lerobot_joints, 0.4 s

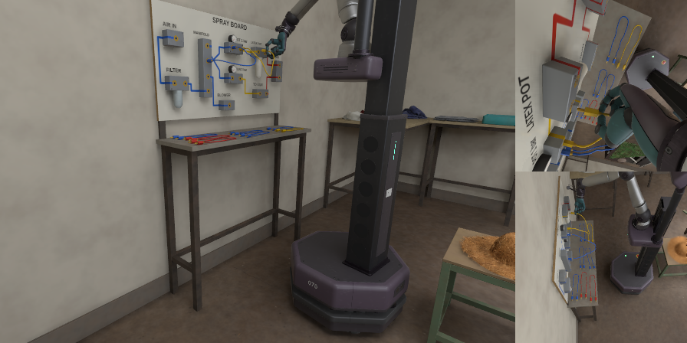R joints 26 31 14 86 27 68 78, 581 8 1194, 21 91 -36, -9 -35 -93, 0, tips 16 37 106, 20 52 108, 7 45 63, -10 43 56, -22 42 51. Torso joints 812. Base. Camera -670 1207 996, 71 -66 -25, -67 -74 2
{"j1.pos": 26.2, "j2.pos": 31.0, "j3.pos": 14.1, "j4.pos": 85.7, "j5.pos": 27.0, "j6.pos": 67.7, "j7.pos": 77.9, "grip.pos": 0, "thumb_x.pos": 15.7, "thumb_y.pos": 36.8, "thumb_z.pos": 105.5, "index_x.pos": 20.3, "index_y.pos": 52.2, "index_z.pos": 107.9, "middle_x.pos": 6.7, "middle_y.pos": 44.9, "middle_z.pos": 62.9, "ring_x.pos": -9.9, "ring_y.pos": 42.9, "ring_z.pos": 55.9, "little_x.pos": -22.0, "little_y.pos": 42.0, "little_z.pos": 50.7, "t1.pos": 811.7, "forward.pos": 0.0, "left.pos": 0.0, "turn_left.pos": 0.0}

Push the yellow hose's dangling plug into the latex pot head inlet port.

{"j1.pos": 26.4, "j2.pos": 30.7, "j3.pos": 14.0, "j4.pos": 85.6, "j5.pos": 26.7, "j6.pos": 68.9, "j7.pos": 77.6, "grip.pos": 0, "thumb_x.pos": 17.6, "thumb_y.pos": 41.4, "thumb_z.pos": 104.0, "index_x.pos": 19.8, "index_y.pos": 46.7, "index_z.pos": 105.4, "middle_x.pos": 6.8, "middle_y.pos": 45.0, "middle_z.pos": 62.9, "ring_x.pos": -10.1, "ring_y.pos": 42.6, "ring_z.pos": 55.8, "little_x.pos": -22.0, "little_y.pos": 42.0, "little_z.pos": 51.7, "t1.pos": 811.7, "forward.pos": -0.1, "left.pos": 0.0, "turn_left.pos": 0.0}
